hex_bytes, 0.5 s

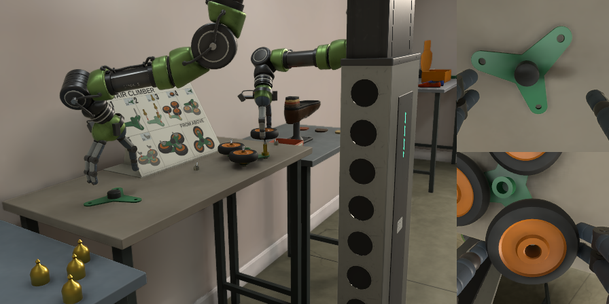R 107 303 1493, 0 100 0, 17 0 99, 86, tips 0 -53 145, 12 50 147, -12 50 147. L -312 326 1146, 1 100 1, 69 -1 72, 112, tips 0 65 145, 12 -64 147, -12 -64 147. Base. Camera 398, -1 24 97, 100 4 0

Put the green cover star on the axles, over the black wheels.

8008008008008008006F88008008008008008008008008008007F37FF81180180D1DC800800800800800800800800800800800800
